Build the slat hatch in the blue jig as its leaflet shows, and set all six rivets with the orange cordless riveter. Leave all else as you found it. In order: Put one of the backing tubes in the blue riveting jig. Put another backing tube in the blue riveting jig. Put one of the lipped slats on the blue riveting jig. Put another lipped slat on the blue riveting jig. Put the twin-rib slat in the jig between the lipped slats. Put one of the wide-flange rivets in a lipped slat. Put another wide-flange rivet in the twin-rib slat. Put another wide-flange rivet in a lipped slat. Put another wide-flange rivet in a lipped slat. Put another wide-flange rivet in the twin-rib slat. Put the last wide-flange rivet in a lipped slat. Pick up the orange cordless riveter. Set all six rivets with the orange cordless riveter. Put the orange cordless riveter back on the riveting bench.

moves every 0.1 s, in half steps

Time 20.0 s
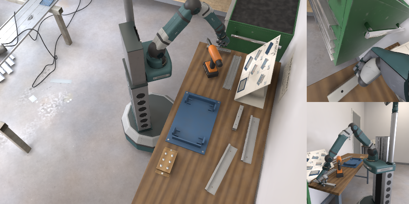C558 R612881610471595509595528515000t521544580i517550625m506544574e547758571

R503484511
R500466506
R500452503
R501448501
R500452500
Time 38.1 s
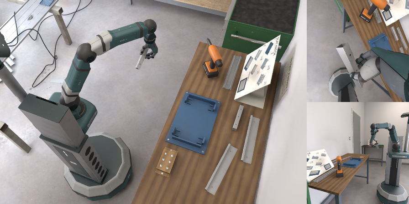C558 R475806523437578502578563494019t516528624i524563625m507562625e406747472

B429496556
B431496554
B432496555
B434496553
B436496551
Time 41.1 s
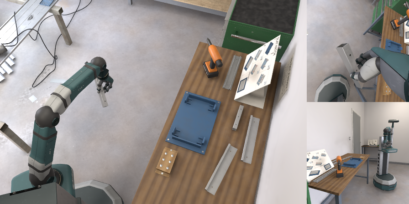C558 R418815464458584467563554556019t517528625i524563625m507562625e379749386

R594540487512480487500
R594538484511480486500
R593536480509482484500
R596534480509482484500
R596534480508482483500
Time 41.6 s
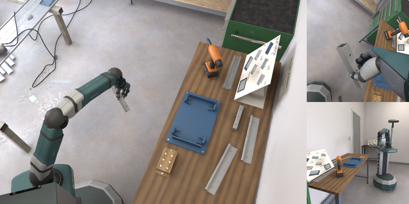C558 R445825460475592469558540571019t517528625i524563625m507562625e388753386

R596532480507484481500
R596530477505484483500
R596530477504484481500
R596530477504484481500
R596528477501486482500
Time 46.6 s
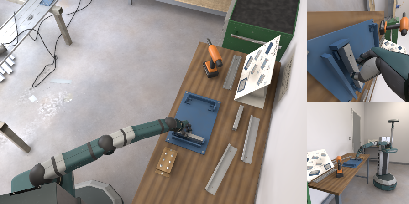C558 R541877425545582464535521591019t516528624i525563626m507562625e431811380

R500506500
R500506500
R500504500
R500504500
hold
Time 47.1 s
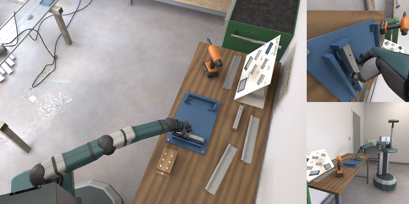C558 R541879425545582464535521591019t516528624i525563626m507562625e431811380

hold
hold
R500502500t502512497i498494498m499494498
Rt501500500i500499500m500499500
Rt500498500i500502500m500502500
Rt500496500i501504500m500504500
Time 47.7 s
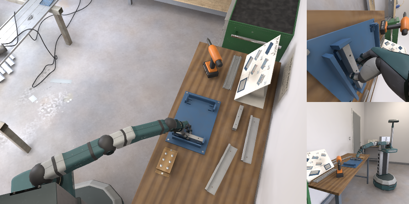C558 R541879425545582464535521591023t516525625i524564626m507563625e431811380

Rt499495500i500508500m500509500
Ri500507500
Ri499507500m500504500
Rt499501500i499505500
hold
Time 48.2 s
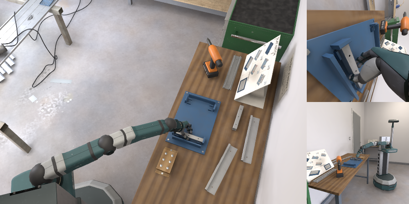C558 R541879425545582464535521591034t515522625i523571625m507570625e431811380

Rt500502500i500503500
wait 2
R500476500i501501500
R500448500
R499420501i500498500
R493410507
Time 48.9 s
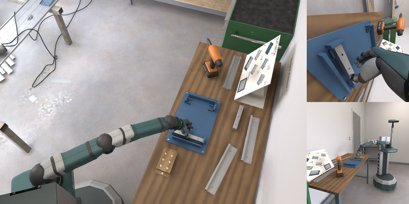C558 R541869425545582464535521591034t515523625i524573625m507570625e431805380

R471426533503500503500i500498500
R447454560507500504500
R430476571509500505500i500499500
R420490570509500505500
R413498563509500505500
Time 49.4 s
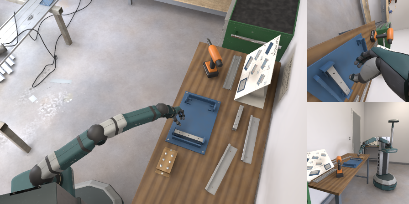C558 R528857438543585469534517592033t515523625i524571625m507570625e423787385

R407498558509500505500
R402500551510500507500
R400502548509500508500
R399502545509500508500
R399502545509500508500
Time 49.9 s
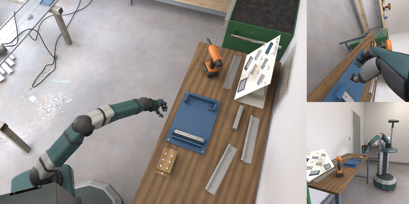C558 R500858453537590477533510594032t515523625i524570625m507570625e410771388

R399502545509498508500
R402502548509498508500
R402504551507500510500
R404504552509500511500
R407502558509500511500
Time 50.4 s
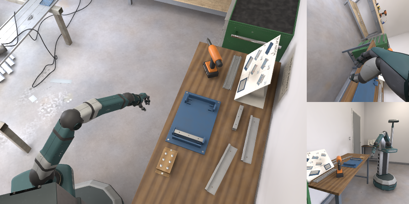C558 R473859466530594485532505595032t515523625i524570625m507570625e398762391

R408502562509500511500
R410502564509498511500
R411502565509498511500
R410504564509500511500
R408504562507500513500
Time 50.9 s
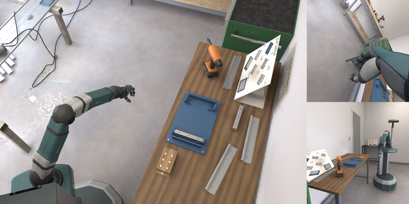C558 R449859483521598493531500595032t515523625i524570625m507570625e390761396

R406502559507500513500
R403500557507500513500
R401500552506498511500
R401502550506498511500
R399502545507500513500
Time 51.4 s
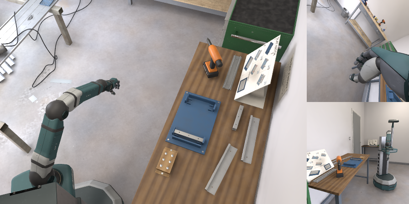C558 R423860498510599499530498595032t515523625i524570625m507570625e381762402

R398500541506500514500
R395500539505500513500
R395502536505500513500
R395502530505500513500
R395500527503500514500
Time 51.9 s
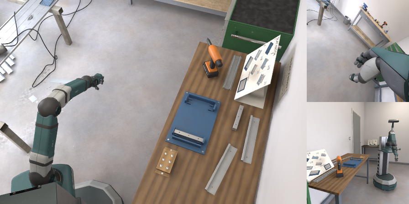C558 R397860507499600503531497595032t515523625i524570625m507570625e371762405

R392500524503500514500
R392500522503500514500
R392500519503498514500
R390500517502498513500
R390500520500500514500
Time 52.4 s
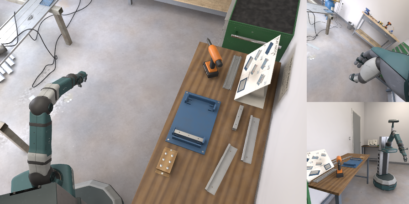C558 R365860513485599506530499595032t515523625i524570625m507570625e360762408

R392498524500500514500
R392500527502500513500
R395500530502500513500
R395500533499500513500
R395500536499500513500
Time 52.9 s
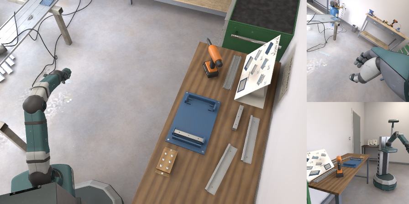C558 R336860521473596506530503595032t515523625i524570625m507570625e350767412

R395500539500498511500
R398500538500498511500
R398500536500500511500
R396502534500500511500
R395502530499500510500
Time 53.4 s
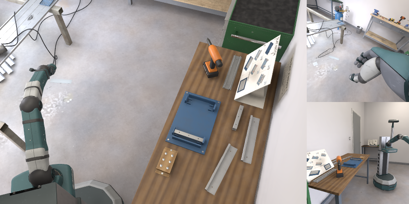C558 R311860530464593505529506596032t515523625i524570625m507570625e339780419

R393502523498500511500
R396502514499500510500
R403504507499498510500
R424502502499500507500
R448502500500500506500
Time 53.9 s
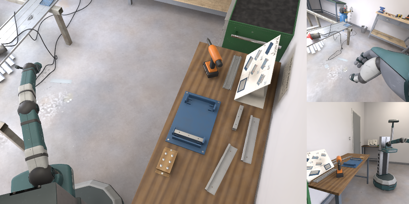C558 R282861535455589502527512596032t515523625i524570625m507570625e328796423

R470500499
R482500499500500503500
R490500499
hold
hold
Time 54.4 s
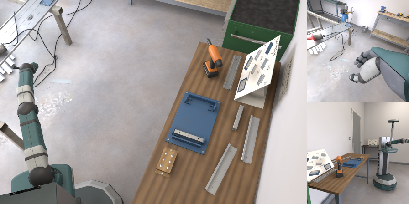C558 R277861535453588502527512596032t515523625i524570625m507570625e326798423

hold
B501500498
B502500494
B505500488
B508500482
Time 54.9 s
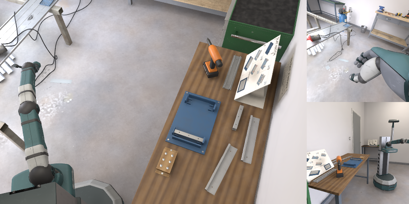C558 R282861538453588503529512595032t515523625i524570625m507570625e328798424

B510500475
R503502500 B512500469
B515499463
R501500501 B518499458
B520499453
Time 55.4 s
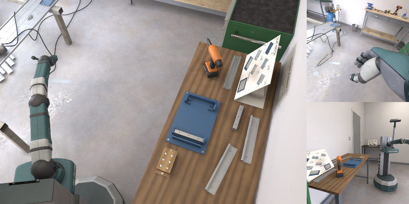C558 R310861554454588509542512590032t515523625i524570625m507570625e339798435

R501500501 B522499448
B524499443
B525499439
B527498434
R501498499500500500500 B529498429
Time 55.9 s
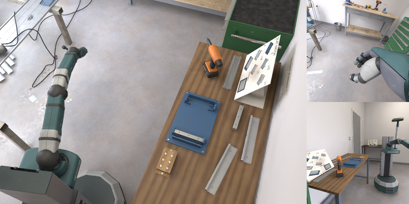C558 R362861573458588520562512578032t515523625i524570625m507570625e361798450

B531498428
B532498425
B532497422
B533497420
B534497419
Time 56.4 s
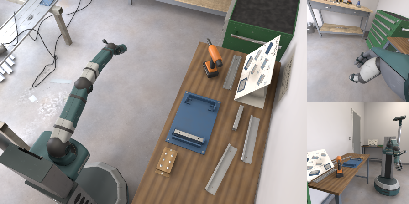C558 R431861579465588531582512556032t515523625i524570625m507570625e394798461

R500500500 B535497418
B535497418
B535497418
B534497417
B534497418
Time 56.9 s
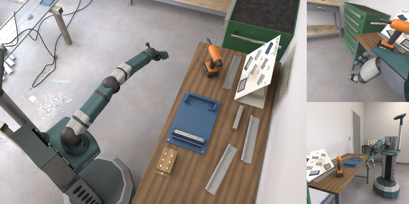C558 R505861562477589540596512527032t515523625i524570625m507570625e432798462

B534497419
B534497420
B532497423
B531497426
B530497430
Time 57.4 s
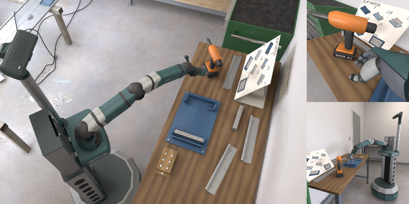C558 R566861525490588546599512497032t515523625i524570625m507570625e466798452

R500500500 B528497434
B526498437
B525498441
B523498445
B521498450
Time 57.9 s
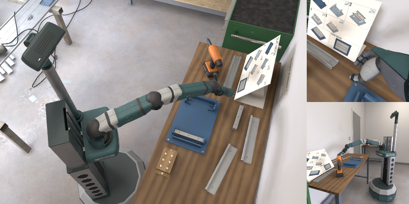C558 R604861486501588547596512474032t515523625i524570625m507570625e491798437

R497498500 B519498455
B517498461
B514499466
R500500500 B512499472
B509499477
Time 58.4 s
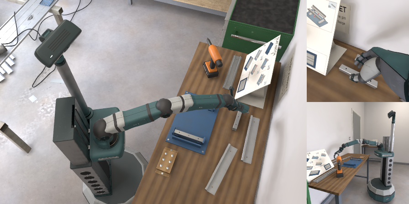C558 R621861460507588546592512462032t515523625i524570625m507570625e503798425

B507499483
R500498503 B504499488
hold
hold
hold
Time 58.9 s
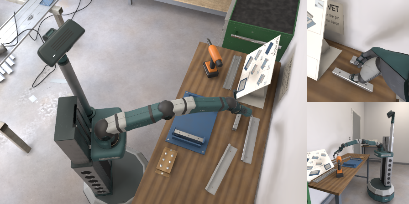C558 R624861455508588546591512460032t515523625i524570625m507570625e506799422

hold
hold
hold
hold
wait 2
B500500500
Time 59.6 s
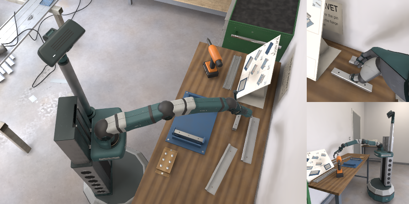C558 R624861454509588546590512459032t515523625i524570625m507570625e506799422

hold
hold
R496524504t500492499i500509500m499509500
R492550509500498500500
R493566507
R497570503m500503500
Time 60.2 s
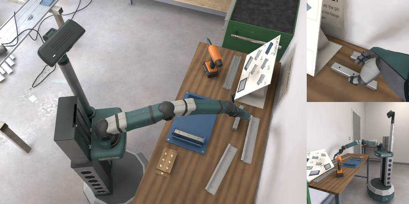C558 R623872455508588546591513460048t515515624i524579625m506579625e506801423

R499560501
R500542500
R500524500
R499514499
hold
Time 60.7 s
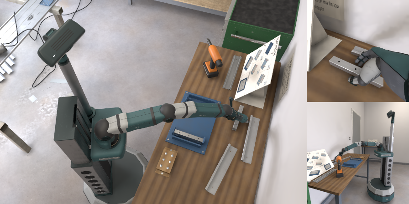C558 R622881456508588546591512460049t515515624i524579625m506579625e508807423

hold
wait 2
Rt500505500i500495500m500495500
hold
Rm500495500
Rt500504500i500496500m500495500
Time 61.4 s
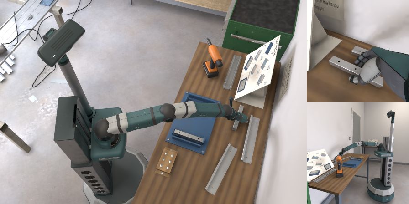C558 R622881456508588546591512460040t516519624i524575625m506574625e508807423

Ri500496500m500495500
Ri500496500m500495500
Rt500503500i500496500m500495500
Ri500496500m500495500
Rt499503500i500496500m500495500
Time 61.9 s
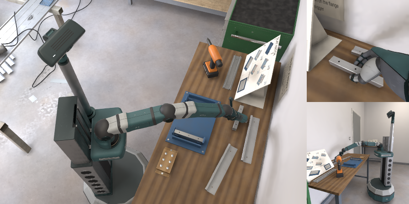C558 R622881456508588546591512460029t516523624i524568625m506567625e508807423

Rt499503500i500496500m500495500
Rt500503500i500496500m500495499
Rt500504500i500496500m500494499
Rt500499500i500496500m500500499
Ri500496500m500501500
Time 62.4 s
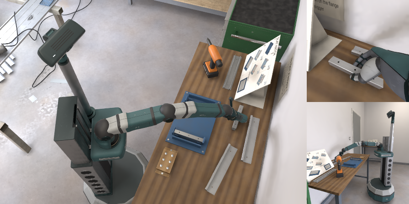C558 R622881456508588546591512460024t515524624i524563625m506563625e508807423

Ri500496500
Rt501505500i500499500m500498500
Rt501514497i499496498m500494498
Rt502523494i498492497m500490496
Rt502524493i498489496m499489495
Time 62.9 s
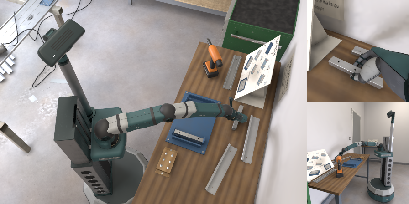C558 R622881456508588546591512460020t515527624i523562625m507562625e508807423

Ri498488496m499489495
Rm499488495
hold
hold
R500488500
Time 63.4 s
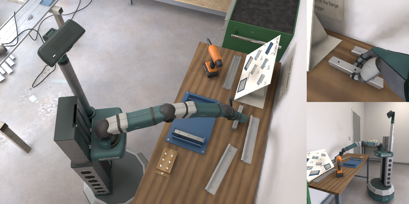C558 R622881456508588546591512460020t515527624i523561625m506562625e508807423

R500472500
R501454501
R503442500
R501440499
R499444499
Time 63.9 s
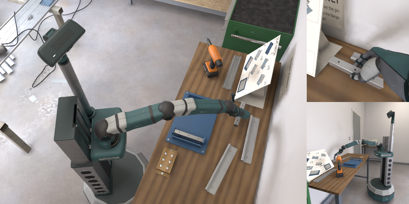C558 R623867456508588546591512460020t515527624i523561625m506562625e506800423

R499456501
R499468501
R500480500
R500488500
R500494500
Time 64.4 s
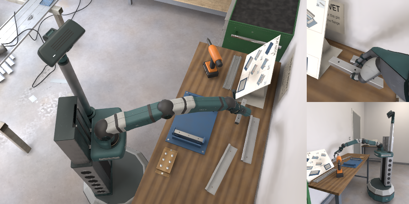C558 R623861456508588546591512460020t515527624i523561625m506562625e505797422

hold
hold
hold
R482498519500498500500
R463496542501494501500
R442492558501492501500
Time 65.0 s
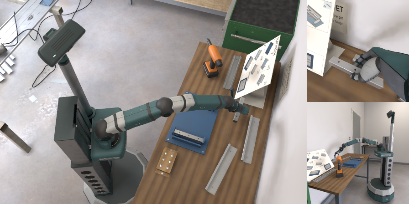C558 R619861460507588547592513462020t515527624i523561625m506562625e503791424

R430494563501490501500
R417494562500490503500
R411494559502490504500
R410496552502490504500
R405496545502490504500
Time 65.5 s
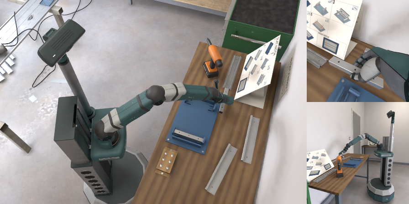C558 R596859476501588548594515470020t515527624i523561625m506562625e492772430

R402498540502490504500t501523493m500490496
R401498536500490503500
R402500528500492503500
R407500523500492506500
R430500516499494504500
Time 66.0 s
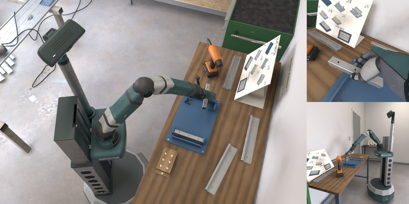C558 R570859484496587548596517478020t514527624i523561625m507562625e479758431

R451500511500496503500
R469502507
R482500505
R492500503499498501500
hold
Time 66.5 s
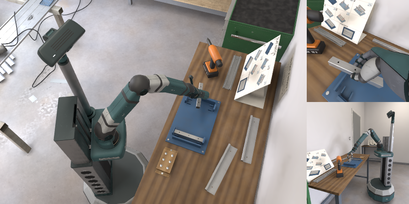C558 R562859485493587548596518480020t514527624i523561625m507562625e475755431

hold
hold
B500500499
B500500495
B500500489
B500500483
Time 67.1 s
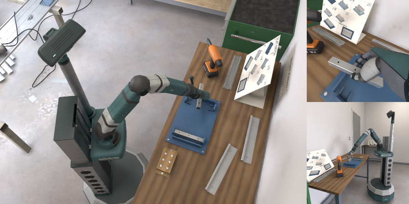C558 R563859483494587548596518479020t514527624i523561625m507562625e475755430

B500500478
B500500472
R500500497 B500500467
B500500462
Rt503523493i499489497m499489495 B500500457
